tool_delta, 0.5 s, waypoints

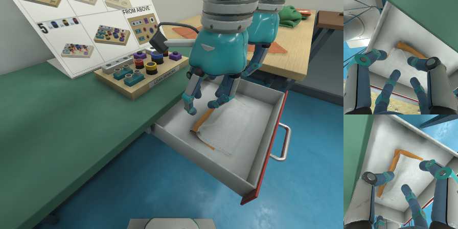R 172 171 320, -4 100 -3, 55 0 -84, 21, tips 0 -24 124, 50 0 123, 0 10 123, -98 0 107. L 72 169 204, 4 100 4, -62 -1 78, 21, tips 0 25 123, 40 0 123, 0 -10 123, -35 0 123. Base. Head 0 46. Camera 981, 0 72 70, 100 0 0

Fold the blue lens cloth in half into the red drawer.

R498505478499500512499t500500500i500500500m500500500r500500500 L504511476501500512501t500500500i501500500m500500500r499500500 B500500500 E500500
